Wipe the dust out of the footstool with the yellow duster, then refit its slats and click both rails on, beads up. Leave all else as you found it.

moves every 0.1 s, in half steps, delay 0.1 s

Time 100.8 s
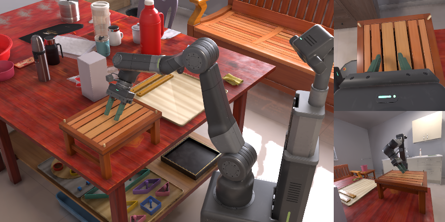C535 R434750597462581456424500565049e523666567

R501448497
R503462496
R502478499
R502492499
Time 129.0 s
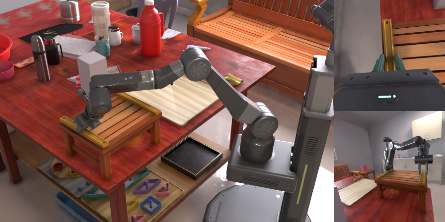C535 R407753578455580539565500576029e518688592

hold
hold
R504502503
R502506504
R501510502
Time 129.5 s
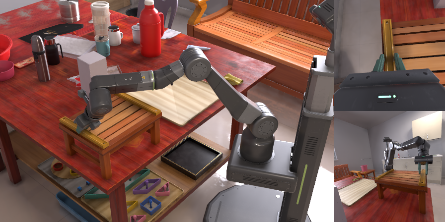C535 R407754578455580539565500576029e518688592

R499514503
R498520505
R498524505
R498524505
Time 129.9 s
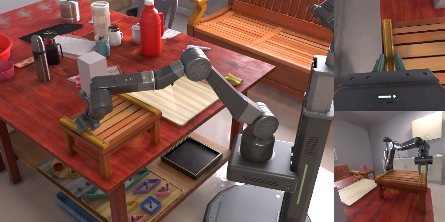C535 R407754578454580539565501576029e518688592

hold
hold
R498522505
R498526505
R496528506
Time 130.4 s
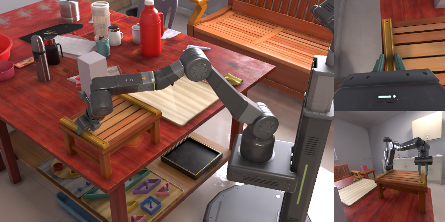C535 R407755578454580539565501576029e518688592

R496528506
R496528506
R496528506
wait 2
R499512503
